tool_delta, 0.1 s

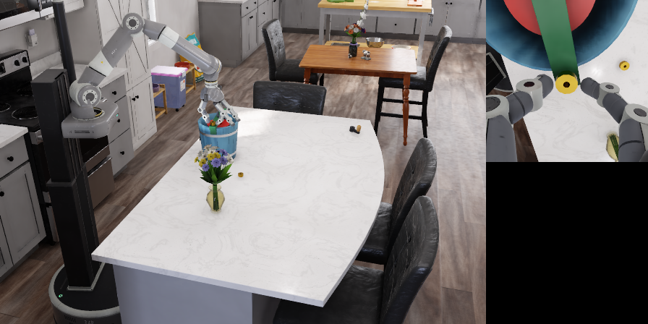R -163 986 2375, 0 100 0, 90 0 -43, 32, tips 0 -29 176, 30 125 157, 0 27 178, -30 124 157. Base. Camera 1234, -1 46 89, 100 1 0

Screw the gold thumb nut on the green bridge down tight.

R499500500500500451490t500505500i500500500m500495500r500500501 B500500500
